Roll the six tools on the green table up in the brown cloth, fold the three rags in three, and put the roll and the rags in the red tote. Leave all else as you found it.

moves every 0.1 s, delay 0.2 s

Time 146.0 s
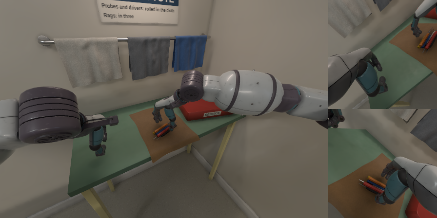C533 R504596369500600499430501572069t521513653i530603655m506603654e632546319 L447587326500600500531500405010t524464634i526420636m509446592e350543252 E483533

R500505499t500499500i500499500
R500506500t500499500i500501500
R500506500i500501500
R500506500
R500506500
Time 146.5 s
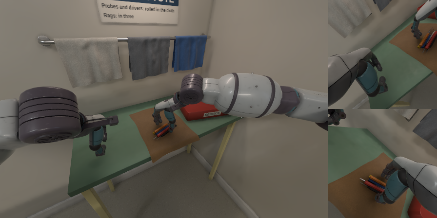C533 R503598369500600499430501571066t521515653i530601655m506601654e632547319 L447587326500600500531500405010t524464634i526420636m509446592e350543252 E483533

R500506500
R500506500
R500505500
R500504500
R500503500
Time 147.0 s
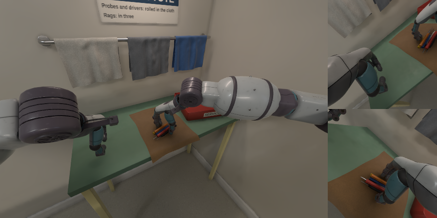C533 R503601369501600499430501571066t521515653i530601655m506601654e633549319 L447587326500600500531500405010t524464634i526420636m509446592e350543252 E483533

hold
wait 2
Rt500503500i500497500m500497500
Rt500505500i500495500m500495500
Rt500505500i500495500m500495500
Rt500504500i500495500m500495500
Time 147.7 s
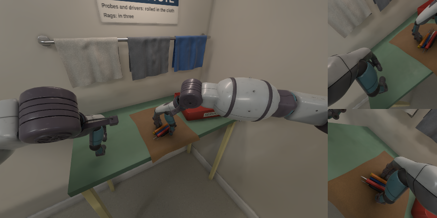C533 R503602369500600499430501571063t521516653i530599655m506600655e633549319 L447587326500600500531500405010t524464634i526420636m509446592e350543252 E483533

Rt500504500i500495500m500495500
Rt500504500
Rt500501500i500499500m500499500
Rt500503500i500497500m500499500
Rm500498500
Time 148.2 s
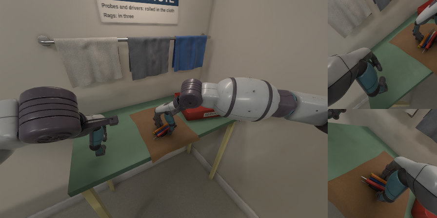C533 R503602369500600499430501571049t522523653i530592655m506593654e633549319 L447587326500600500531500405010t524464634i526420636m509446592e350543252 E483533

Rt500501500i500499500m500499500
Ri500501500
hold
hold
hold
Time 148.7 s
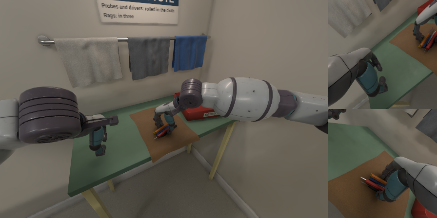C533 R503602369500600499430501571047t522524653i530591655m506591654e633549319 L447587326500600500531500405010t524464634i526420636m509446592e350543252 E483533

hold
R500500499500501500500
R501500499500502500500
R501500498500503500500
R501500498500504500500
